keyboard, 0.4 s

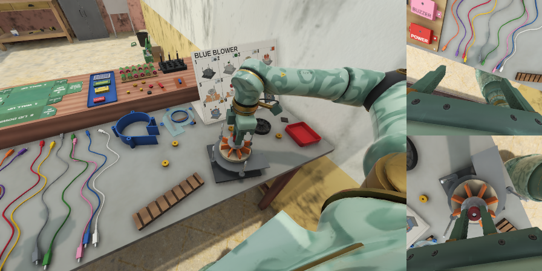R 114 393 355, 0 100 0, 6 0 -100, 24. L -488 233 60, 0 100 0, 86 0 52, 110. Base. Head -31 47. Camera 525, 0 73 68, 100 0 0

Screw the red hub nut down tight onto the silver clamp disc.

R> e7 x24
